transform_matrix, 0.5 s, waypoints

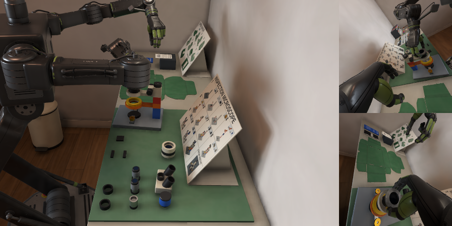R 424 95 200, 0 -1 -100, 79 61 -1, 49, tips 15 14 124, 24 77 125, 6 79 125, -10 43 56, -22 42 50. L 569 291 313, 1 -18 -98, -9 98 -18, 51, tips 15 -14 124, 24 -80 125, 6 -80 125, -10 -41 66, -21 -39 59. Base. Camera 205 -1029 778, 28 79 -54, 95 -30 6
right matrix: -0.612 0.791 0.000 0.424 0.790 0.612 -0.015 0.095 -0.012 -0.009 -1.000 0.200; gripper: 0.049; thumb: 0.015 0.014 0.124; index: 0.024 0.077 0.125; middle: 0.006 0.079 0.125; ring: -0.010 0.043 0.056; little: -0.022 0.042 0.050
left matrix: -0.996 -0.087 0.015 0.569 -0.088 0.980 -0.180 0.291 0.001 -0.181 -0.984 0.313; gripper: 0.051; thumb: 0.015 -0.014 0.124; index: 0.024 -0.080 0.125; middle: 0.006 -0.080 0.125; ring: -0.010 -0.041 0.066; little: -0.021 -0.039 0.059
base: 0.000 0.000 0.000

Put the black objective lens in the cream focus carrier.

right matrix: -0.606 0.795 -0.014 0.424 0.795 0.606 -0.017 0.095 -0.006 -0.021 -1.000 0.187; gripper: 0.034; thumb: 0.016 0.036 0.120; index: 0.023 0.066 0.123; middle: 0.006 0.068 0.122; ring: -0.011 0.043 0.056; little: -0.021 0.041 0.051
left matrix: -0.996 -0.087 0.015 0.570 -0.088 0.980 -0.179 0.292 0.001 -0.179 -0.984 0.313; middle: 0.006 -0.079 0.125
base: 0.000 0.000 -0.001
